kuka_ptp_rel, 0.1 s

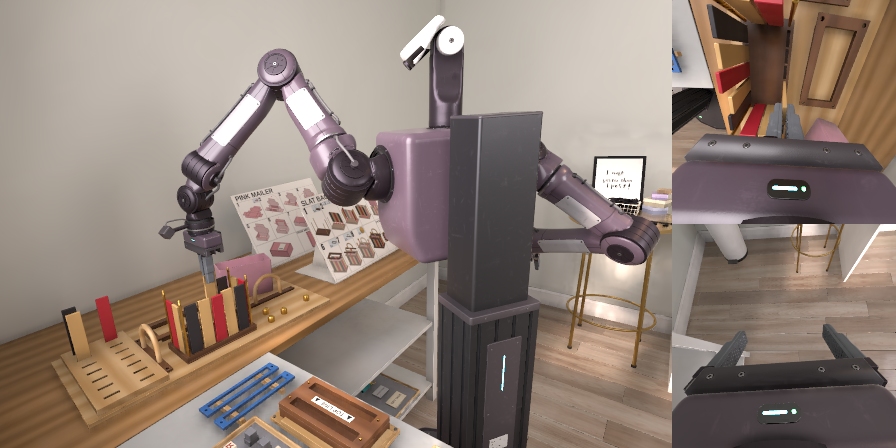R joints -49 31 12 126 25 -60 51, 322 -478 -6, 40 -55 -73, -81 -59 0, 110. L joints 144 14 115 118 32 30 73, 265 543 155, 0 0 -100, 88 48 0, 5. Torso joints 663. Base. Camera -721 499 542, 92 -28 -27, -31 -95 -6

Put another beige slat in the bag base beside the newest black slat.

L: PTP_REL {A1 -0.27, A2 0.06, A3 0.34, A4 0.20, A5 -0.11, A6 -0.48, A7 0.09}
L: GRIP(0.0)
